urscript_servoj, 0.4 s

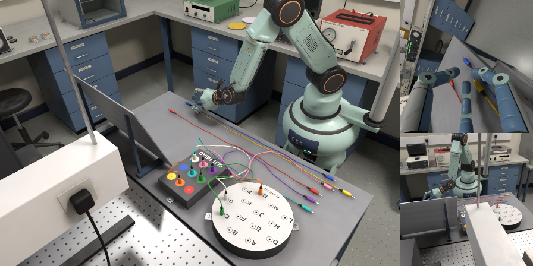R joints 32 25 129 -111 47 -17, 283 -419 42, 0 -86 -51, 0 51 -86, 22, tips 0 -22 147, 15 9 146, -15 9 147. Torso joints 232. Base. Camera 1043 399 766, -53 -57 -63, -70 71 -4
servoj([0.5669, 0.4372, 2.2532, -1.9344, 0.8194, -0.2984])
rq_move(215)
set_thumb([0.000, -0.022, 0.147])
set_index([0.015, 0.009, 0.146])
set_middle([-0.015, 0.009, 0.147])
set_torso([0.232])
set_base([0.000, 0.000, 0.0000])

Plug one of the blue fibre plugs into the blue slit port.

servoj([0.6312, 0.4672, 2.2094, -1.9903, 0.7876, -0.3011])
set_thumb([0.000, -0.023, 0.147])
set_middle([-0.016, 0.009, 0.147])
